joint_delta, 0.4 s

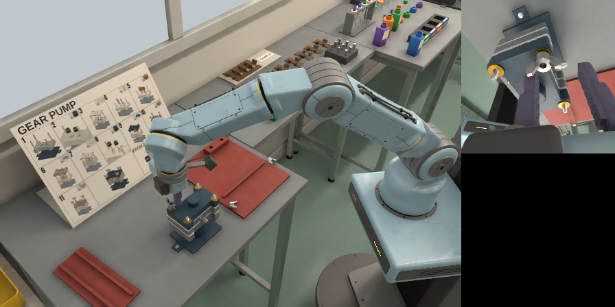R joints -10 48 -11 67 -13 77 -56, 693 47 146, 0 0 -100, 54 -84 0, 38. Torso joints 532. Base. Camera 641 688 884, -9 -73 -68, -99 12 0

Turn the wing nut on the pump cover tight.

R503556501385476574488500 B500500500
